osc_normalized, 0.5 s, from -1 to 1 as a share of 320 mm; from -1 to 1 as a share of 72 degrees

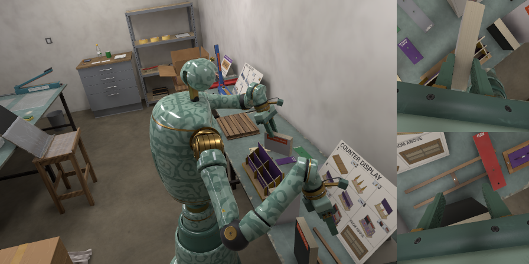R 381 -526 203, 30 -26 -92, -21 -96 21, 60. L 398 -45 280, 27 -26 -93, -77 -63 -4, 26. Base. Camera -50 -1082 933, 9 87 -48, 98 -17 -13

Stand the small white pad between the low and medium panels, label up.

[0.000, 0.000, 0.000, 0.000, 0.000, 0.000, -0.09, -0.131, 0.001, -0.079, 0.020, 0.037, -0.405, 0.64, 0.000, 0.000, 0.000]
